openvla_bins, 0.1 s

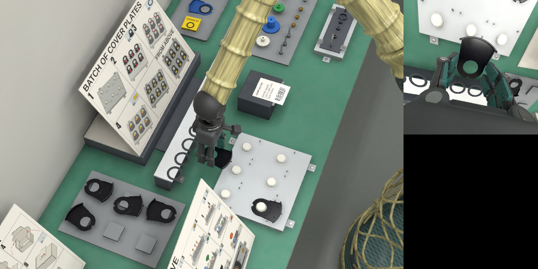R 28 49 1880, 3 55 83, -42 76 -49, 58. Base. Camera 1716, -4 -54 -84

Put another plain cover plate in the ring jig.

146 118 134 129 126 126 122 128 128 128
